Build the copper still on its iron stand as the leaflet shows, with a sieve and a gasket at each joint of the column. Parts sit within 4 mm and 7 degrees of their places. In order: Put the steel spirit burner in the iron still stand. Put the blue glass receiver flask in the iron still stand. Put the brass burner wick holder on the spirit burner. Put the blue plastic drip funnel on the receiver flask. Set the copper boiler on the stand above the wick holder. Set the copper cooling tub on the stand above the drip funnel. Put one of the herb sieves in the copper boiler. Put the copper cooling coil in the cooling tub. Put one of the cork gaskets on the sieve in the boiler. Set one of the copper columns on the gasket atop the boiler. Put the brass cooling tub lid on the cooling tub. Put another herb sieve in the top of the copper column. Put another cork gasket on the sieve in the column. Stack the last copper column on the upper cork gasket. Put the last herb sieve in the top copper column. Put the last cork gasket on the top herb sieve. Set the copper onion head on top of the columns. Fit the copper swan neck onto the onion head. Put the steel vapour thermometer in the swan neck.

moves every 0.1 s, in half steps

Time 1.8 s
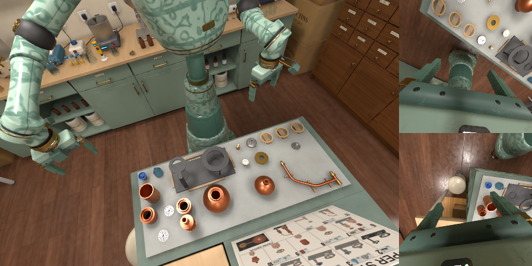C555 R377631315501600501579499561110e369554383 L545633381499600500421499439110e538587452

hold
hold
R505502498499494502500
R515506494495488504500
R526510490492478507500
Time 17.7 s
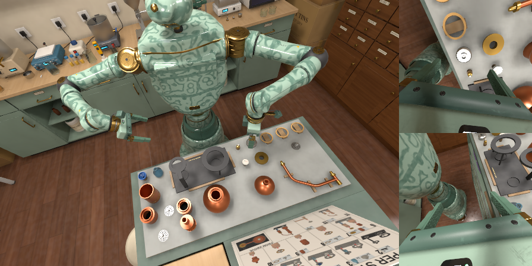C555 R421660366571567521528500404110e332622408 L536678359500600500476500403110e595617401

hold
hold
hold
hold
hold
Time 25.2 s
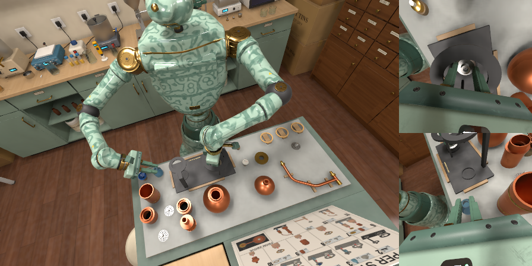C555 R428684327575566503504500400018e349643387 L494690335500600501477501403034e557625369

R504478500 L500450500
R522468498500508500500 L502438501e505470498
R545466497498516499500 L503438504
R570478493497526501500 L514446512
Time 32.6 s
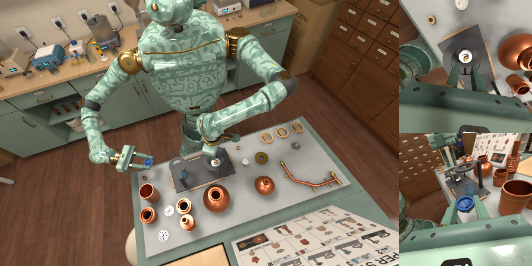C555 R428672329595528487486501401037e343648401 L493673335500600500463500407025e557614368

R578492484498518499500 L500490500500524500500
R552494485498512499500 L500494500500516500500
hold
R505500498
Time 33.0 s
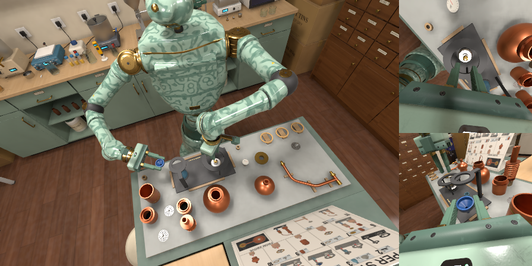C555 R439671327594528478478500403037e346651398 L493672334500600500451500413025e557612368

L499498502
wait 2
R500500500
R500502500
L499498502
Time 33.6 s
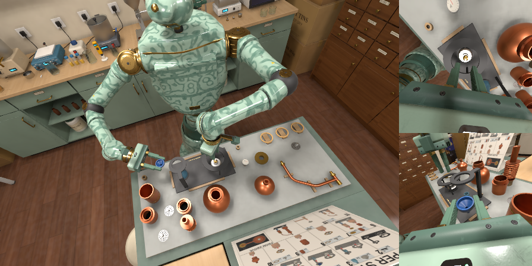C555 R439671327594528478478500403037e346651398 L493671335500600500451500413025e557612368

hold
hold
hold
R524500495
R550500489
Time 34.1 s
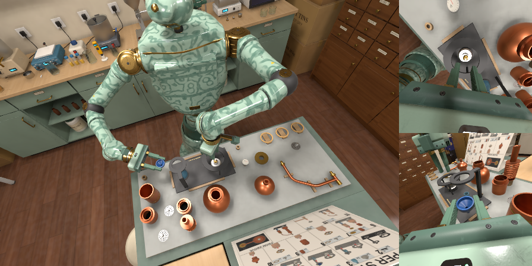C555 R440672326594528479478500403037e347652397 L493671335500600500451500413025e557612368

R566500484502502501500
R569500483502502501500
R568500485
R560504487
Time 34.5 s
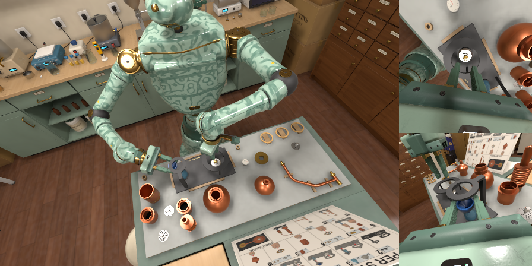C555 R455672323594528479477501403037e355655389 L493671335500600500451500413025e557612368

R537510491
R514518496
R502520501
R499522502
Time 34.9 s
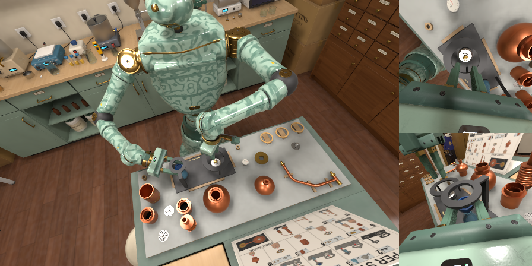C555 R459675322593528478477501403037e359658387 L493671335500600500451500413025e557612368

R500514500
hold
hold
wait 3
R499498502
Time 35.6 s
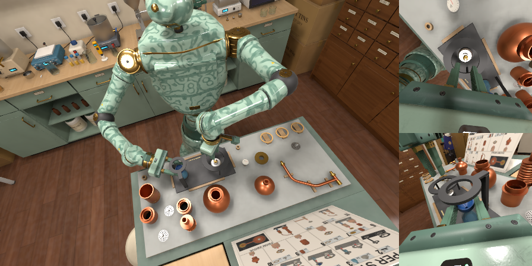C555 R460677322593528478477501403037e359659387 L493671335500600500451500413025e557612368

hold
hold
hold
R500498500500500500513 L499500502500500500540
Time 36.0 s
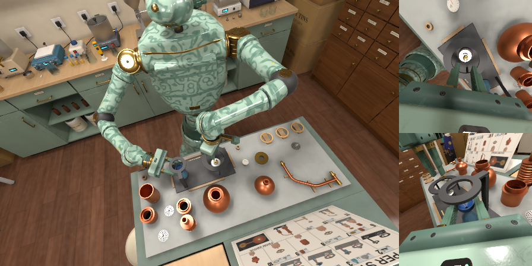C555 R459677322593528478477501403042e359659387 L493671335500600500451500413028e557612368

L499500502500500500540
L500500500500502500525
hold
R488498505 L497496489
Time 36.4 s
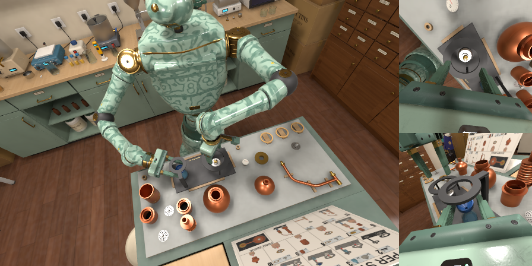C555 R459677322593528478477501403050e359659387 L493672334500600500450500413068e557612368

R467496509 L487494470500502500500
R449496513 L474492444500506500500
R444496515 L466490422498508499500e431498480
R444490515503500504500 L464488409497510501500
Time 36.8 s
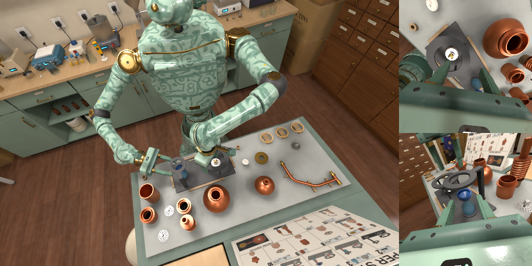C555 R449676324593529478477501403050e353656392 L488670321500600501447501415068e548611365

R448476515506502510500 L463488406499510502500
R456468514508504518500 L467488415498508499500
R463466514511506525500 L472490432498506499500
R467468514512508527500 L482492458497504501500
